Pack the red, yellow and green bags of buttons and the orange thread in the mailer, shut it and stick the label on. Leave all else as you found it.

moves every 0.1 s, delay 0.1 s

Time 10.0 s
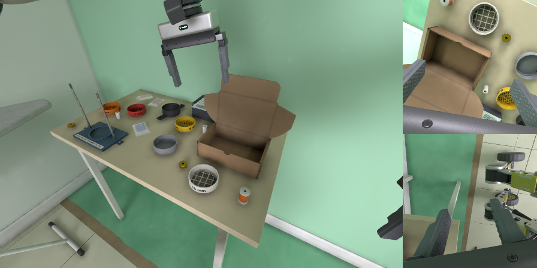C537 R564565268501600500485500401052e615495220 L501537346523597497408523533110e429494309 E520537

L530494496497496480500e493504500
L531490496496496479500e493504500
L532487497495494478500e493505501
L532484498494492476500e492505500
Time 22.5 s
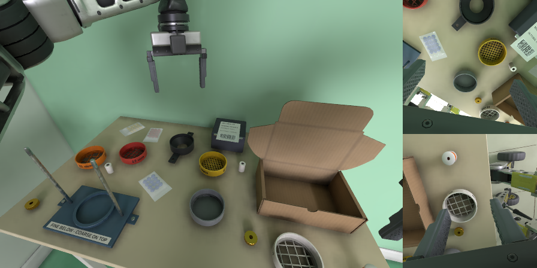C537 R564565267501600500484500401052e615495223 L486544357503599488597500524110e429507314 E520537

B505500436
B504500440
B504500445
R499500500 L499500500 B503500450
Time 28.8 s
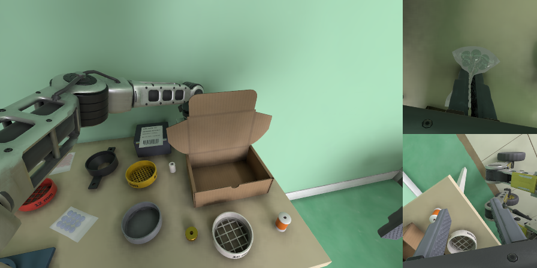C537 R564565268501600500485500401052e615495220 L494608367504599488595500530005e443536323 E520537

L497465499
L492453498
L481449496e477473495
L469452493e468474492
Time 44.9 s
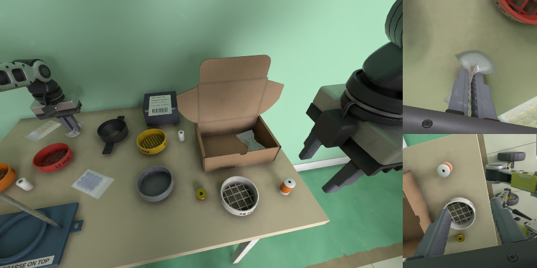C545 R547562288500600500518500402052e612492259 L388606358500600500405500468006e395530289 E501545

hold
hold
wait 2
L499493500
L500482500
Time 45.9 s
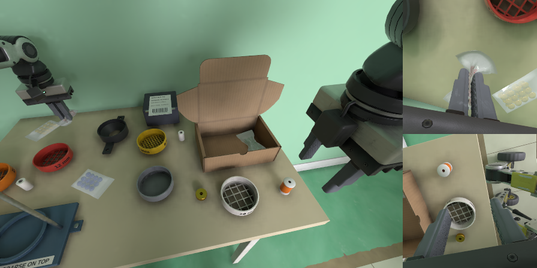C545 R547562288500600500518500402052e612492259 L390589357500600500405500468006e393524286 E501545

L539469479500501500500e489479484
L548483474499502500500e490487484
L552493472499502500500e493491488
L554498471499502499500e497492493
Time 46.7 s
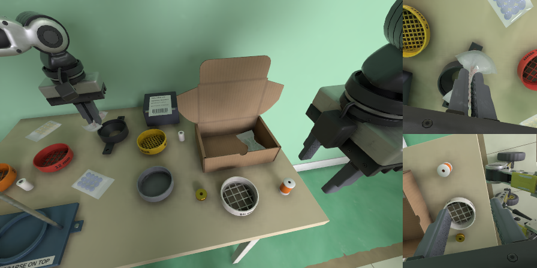C545 R547562288501600500518500402052e612492259 L431578334499600500404500473005e388511277 E501545

L556502474
L557501477499502500500
L559501485
L560502494500502499500e540490528
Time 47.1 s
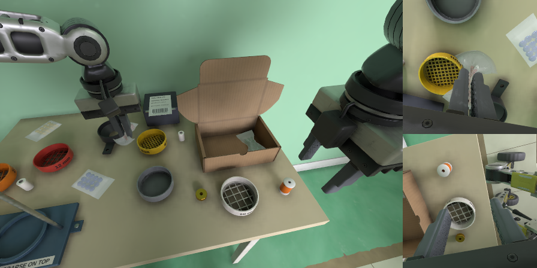C545 R547562288501600500518500402052e612492259 L455578324499600500403499475005e395507284 E501545

L560502503500502499500
L560501510
L560501514500502499500
L559501516e555504520
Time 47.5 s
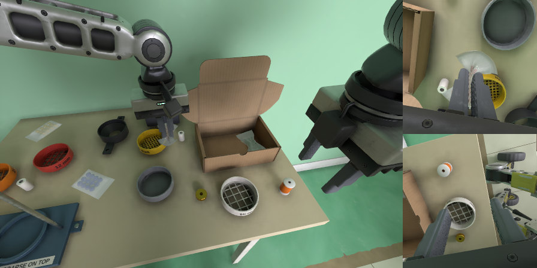C545 R547562288501600500518500402052e612492259 L482579325499600500403499477006e415505296 E501545

L559501517500502500500e557505515
L558500516500502500500e557509511
L553501515e552511506
L545501513501501499500
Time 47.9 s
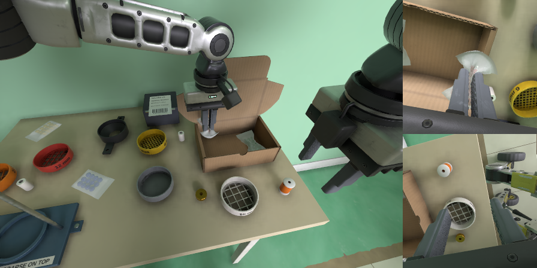C545 R547562288501600500518500402052e611492259 L507579332499600499402499480005e440508303 E501545

L531500510501501499500
L518500506
L508500503
hold
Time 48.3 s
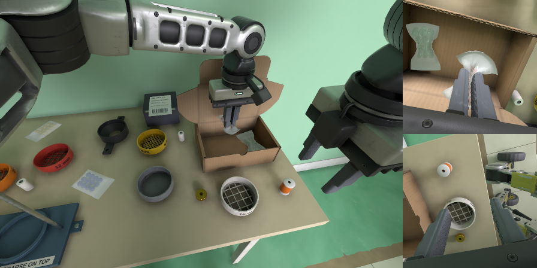C545 R547562288501600500518500402052e612492259 L519580335500600500402500481005e455512304 E501545

hold
hold
hold
hold
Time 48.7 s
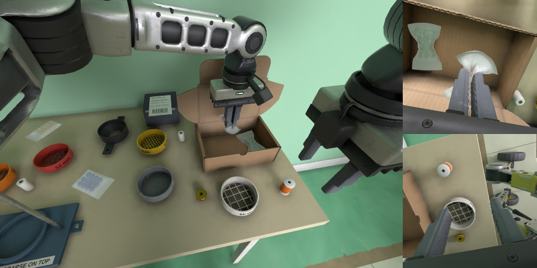C545 R547562288500600500518500402052e612492259 L519579335500600500402500481006e456512304 E501545

hold
hold
L499508503500501500500
L499518506
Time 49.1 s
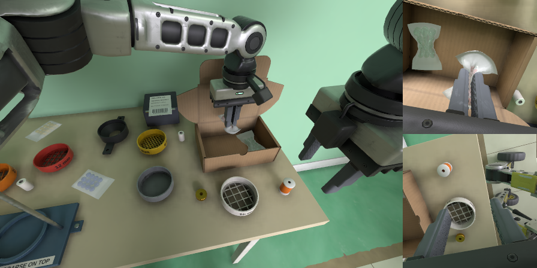C545 R547562288500600500518500402052e612492259 L519580335500600500402500481005e455512304 E501545

L499530506
L499538504e505518503
L499541502
L500538500501500500500
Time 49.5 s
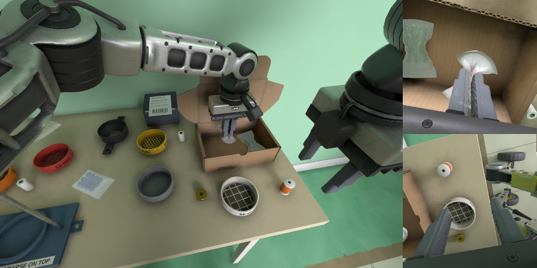C545 R547562288500600500518500402052e612492259 L519594338500600499402500482005e457519305 E501545

L500530500
L500519500
L500509500
L500503500500500500527
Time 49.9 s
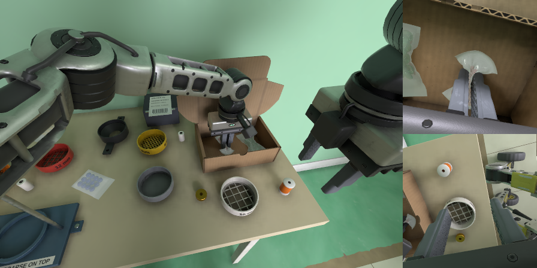C545 R547562288500600500518500402052e612492259 L519605338500600500402500482006e458526306 E501545

hold
hold
hold
hold
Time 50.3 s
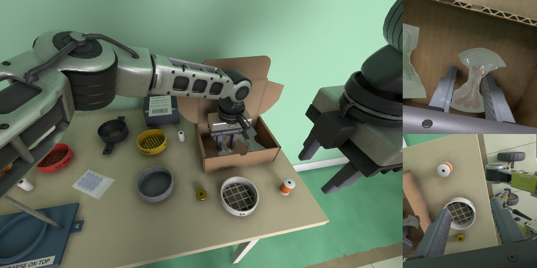C545 R547562288500600500518500402052e612492259 L519605338500600500402500482033e458527306 E501545

hold
hold
hold
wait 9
R501504504500490500500 L500490500
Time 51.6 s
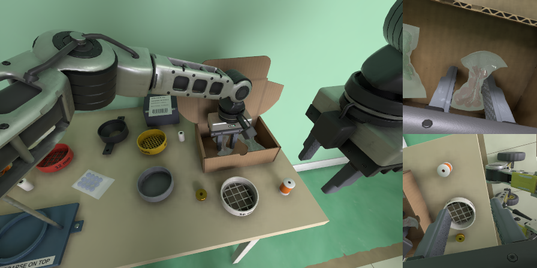C545 R547562288500600500518500402052e612492259 L519605338500600500402500482033e458527306 E501545

R503508509500478500500 L500478500
R505512514500468500500 L498462500e496476499
R506514517500460500500 L494452498
R506515518500457500500 L481452494
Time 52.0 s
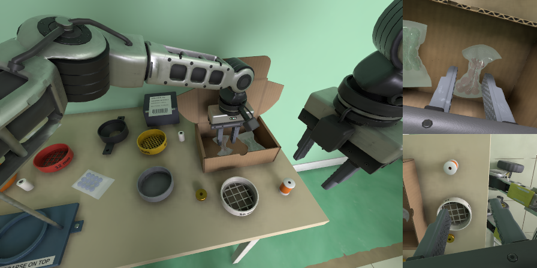C545 R548565291500600500545500411052e612495262 L518596338500600500402500482033e457521305 E501545

R506516519500456500500e501512510 L466462490500500500540
R506517518500456500500e500511509 L452477486500500500540
R506518517500456500500e500512509 L444490483499500500540
R505520515500457500500e501513509 L441497482499500501511
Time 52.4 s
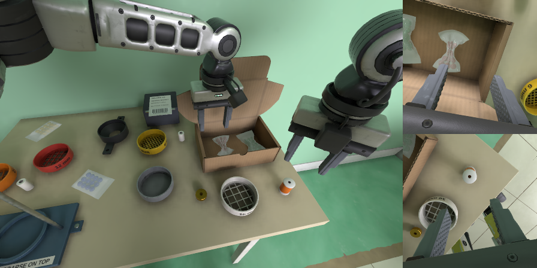C545 R551572299500600500590500457052e613501266 L505579334500600501402500482071e441509304 E501545

R504522512500459500500e500512509 L440500483
R503522508500470500500e499510508 L440501482
R501518505501483500500 L440502483
R500510502501493500500 L439501485e448502471
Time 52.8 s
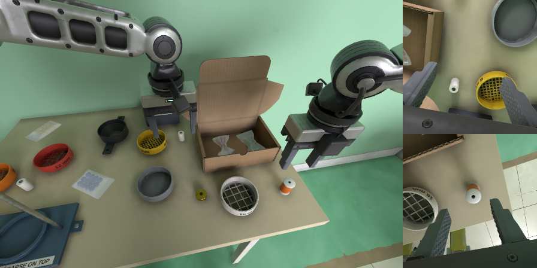C545 R553581304500600499599500512052e613506270 L479578326500600501402500482082e416505297 E501545

R500504500 L438501488e450503466
L438501492e454508464
L438501498e459512464
L438501504501503500500e464515464
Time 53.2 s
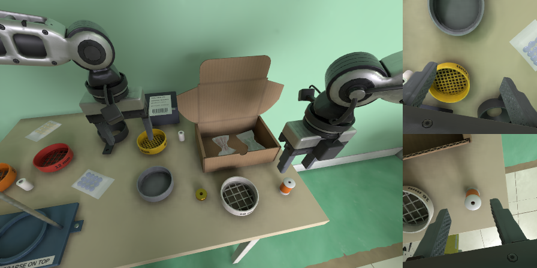C545 R553584305500600500598500518052e613507271 L453578321500600501402500482082e394507282 E501545

L439501507502506499500e469516464
L439501511504508499500e475516466
L440500515505510500500
L441500517506512500500
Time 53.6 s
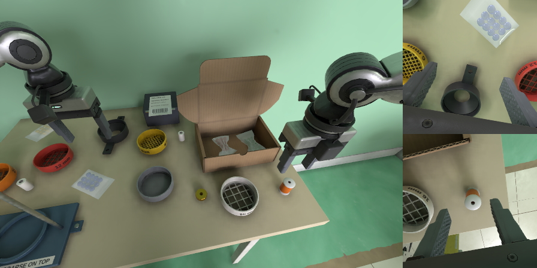C545 R553584305500600500598500518052e613507271 L426578324502600504401502490082e380514266 E501545

L442500519506512499500
L442500521506511500500
L442500522506511500500
L443499523506512500500e499502498
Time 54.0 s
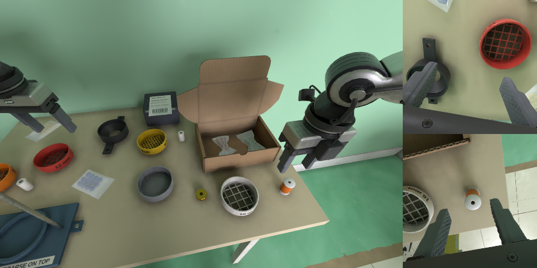C545 R553584305500600500598500518052e613507271 L401578332505599512400504507082e374520257 E501545

L443500523506512501500e502499505
L443500524507512501500e504499511
L445502523507511501500e506500518
L452508521506510501500
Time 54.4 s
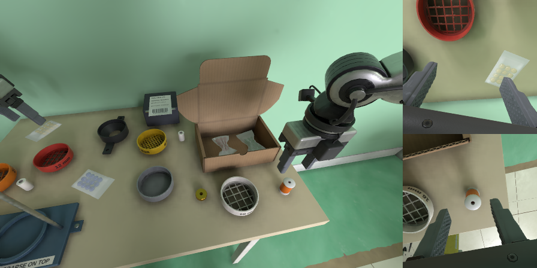C545 R553584305500600500598500518052e613507271 L375579341508598520403503525082e375521259 E501545

L462514517505508501500
L478515511503505501500
L491513506502502501500
L498507503
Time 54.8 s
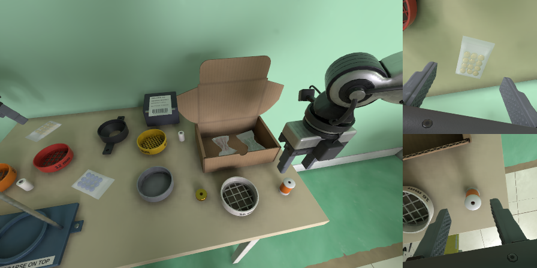C545 R553584305500600500598500518052e613507271 L359584348510596525407500536082e378524267 E501545

L500502501
hold
hold
R501508497e503509500
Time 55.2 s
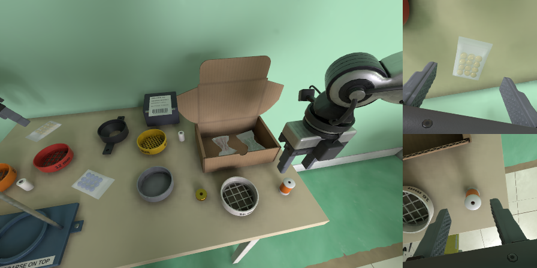C545 R553584305500600500598500518052e613507271 L358585349509596526407499536082e378524267 E501545

R502519494e504517502
R502530493e504521504
R502536495e504526505
R501533496
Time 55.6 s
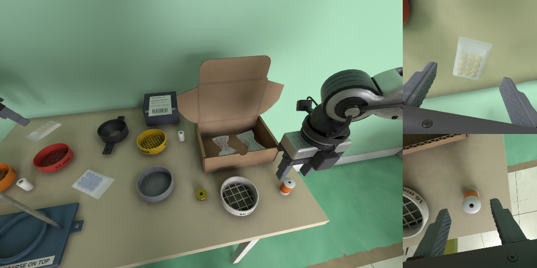C545 R554592303500600500598500518052e614513272 L358585349509596526407499536082e378524267 E501545

R501524498
R500513500
R500505500
hold
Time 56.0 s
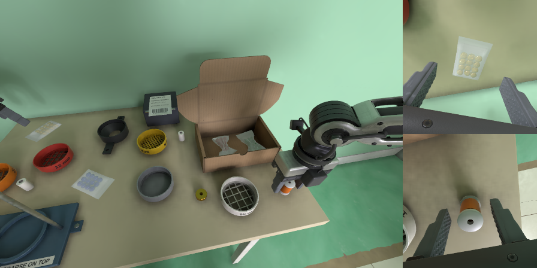C545 R554603302500600500598500518052e614520274 L358585349509596526407499536082e378524267 E501545

R500500500
R500500500499500501472
hold
R500499501500500500500
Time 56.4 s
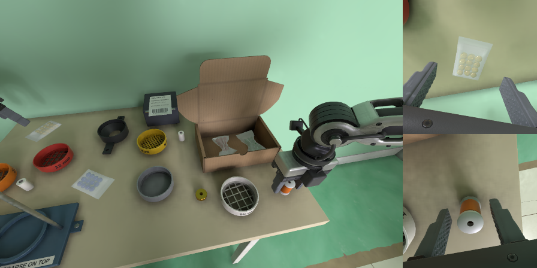C545 R554603302500600499598501518035e614520274 L358585349509596526407499536082e378524267 E501545

hold
R500500500
hold
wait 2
R500493500
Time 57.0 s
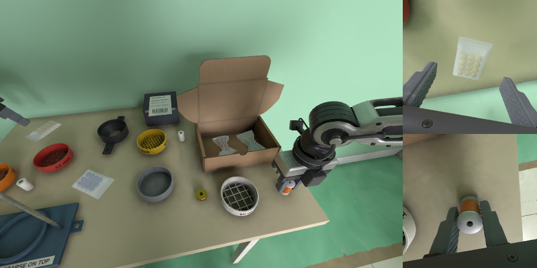C545 R554603302500600500598500518027e614520274 L358585349509596526407499536082e378524267 E501545

R500483500
R499469501500499500500
R498458503500496500500
R494457508500486500500
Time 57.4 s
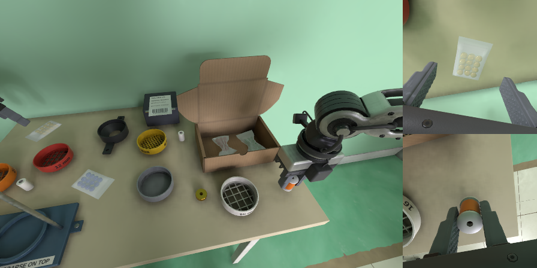C545 R554596302500600500598500519027e615517272 L358585349509596526407499536082e378524267 E501545

R489463514500475500500
R484474521500466500500e483485516
R481485526500461500500e478489522
R479494529500459500500e476495525
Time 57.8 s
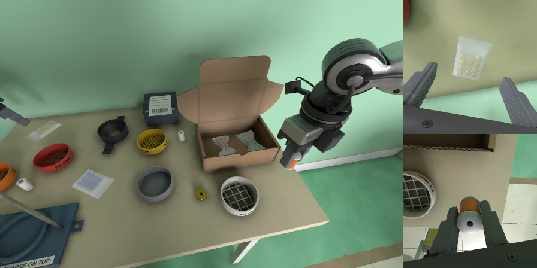C545 R550580308500600500586500550027e612511274 L358585349509596526407499536082e378524267 E501545

R478499530500459500500
R477502531501459500500
R477502531501459501500
R478502530501459500500
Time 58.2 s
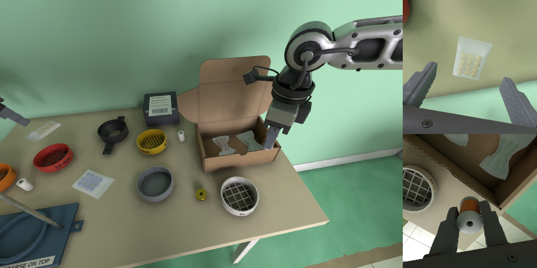C545 R540578321500600500542500591027e601510285 L358585349509596526407499536082e378524267 E501545

R480502528501462500500
R485502521500472500500
R491501513500482500500
R495500506501491500500
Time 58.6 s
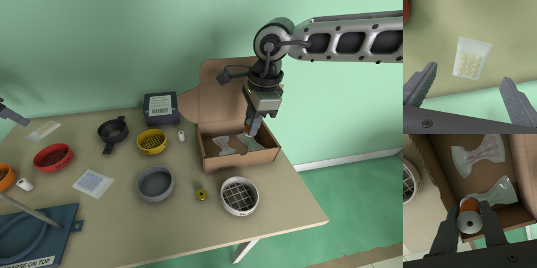C545 R532579333500600500490500599027e591514293 L358585349509596526407499536082e379524267 E501545

hold
R500500500
hold
hold
hold
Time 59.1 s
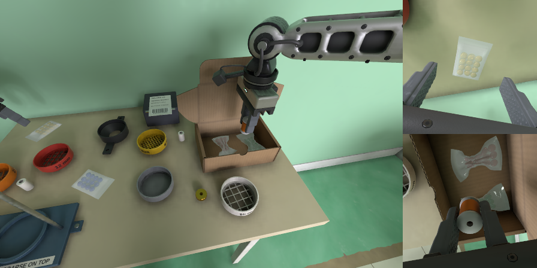C545 R530579334500600500482500598027e589514294 L358585349509596526407499536082e378524267 E501545

R500507502e498500501
R500516504499499500500
R499527504
R500536504
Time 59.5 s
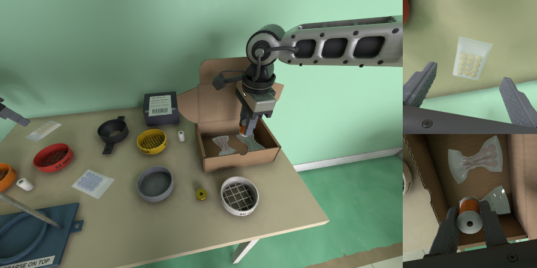C545 R530584335500600500481500598027e589515295 L358585349509596526407499536082e378524267 E501545

R500538502
R500535500
R500526500
R500515500
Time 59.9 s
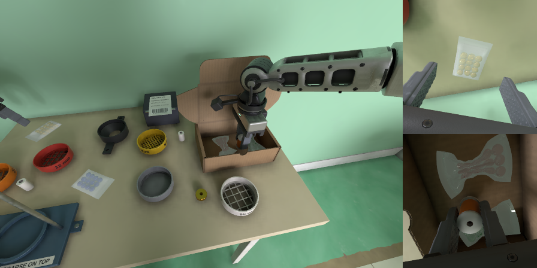C545 R530600336500600499481501598027e587523297 L358585349509596526407499536082e378524267 E501545

R500506500
R500502500500500500511
hold
hold
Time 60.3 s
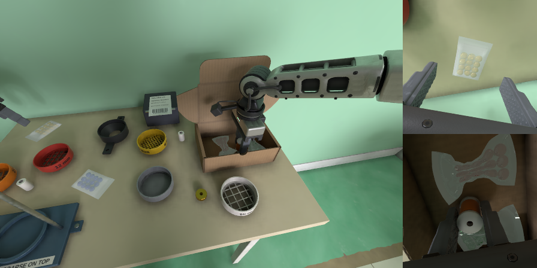C545 R530602336500600500481500598039e587525297 L358585349509596526407499536082e378524267 E501545

hold
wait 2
R500490500 L502507507502500499500
R500477500 L503515514503500498500
R502461500500500501500e506478494 L504526518505500498500
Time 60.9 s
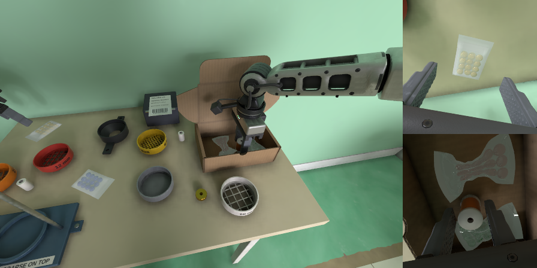C545 R530599336500600500481500598038e587524297 L358587351510596527407500536082e379525268 E501545

R506450499500500502486 L505534519506500498500
R516446498499501504500 L503535513504500498500
R528450497498501505500 L501531506
R540456498498500506500 L500520502
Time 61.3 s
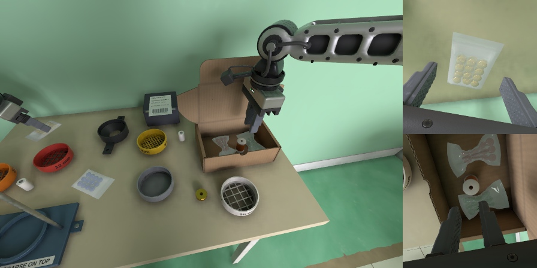C545 R535578335496600499482500598024e592515293 L360601357513593533407501536082e383532275 E501545

R546462501498500507500 L501509501500500500460
R547466511498501507500 L500502500500500500460
R544468520498501507500 L500500500500500500460
R538472525498500506500 L499500500500500500490
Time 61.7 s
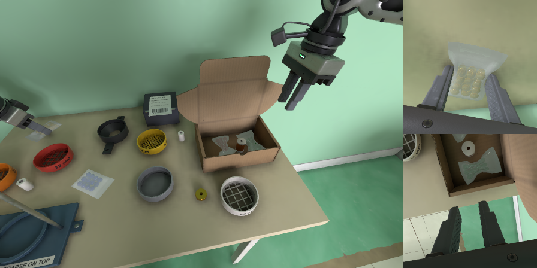C545 R555561338485599497482501598024e605512283 L360605357513593533407500536032e384536277 E501545

R531476525499500505500 L500500500500500500490
R520484518500500504500 L500500500500500500490
R512491510500500502500 L500500500500500500490
R505496504 L500500500500500500490
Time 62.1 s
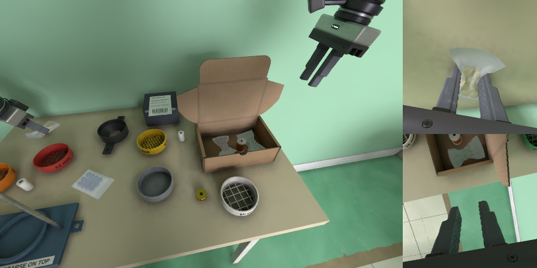C545 R567552347478597495482501598024e604512283 L360605357513593533407500536022e384535277 E501545

R501499502 L500501500500500500494
hold
hold
hold
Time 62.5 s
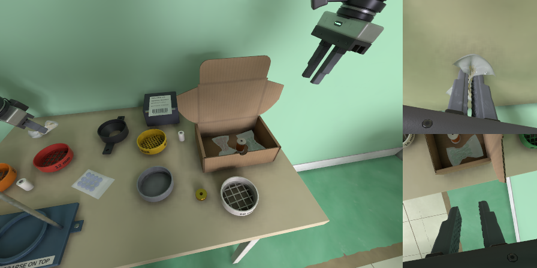C545 R567552348478597495482501598024e603511284 L360605357513593533407500536006e384535277 E501545

hold
hold
hold
L500492500
L500482500
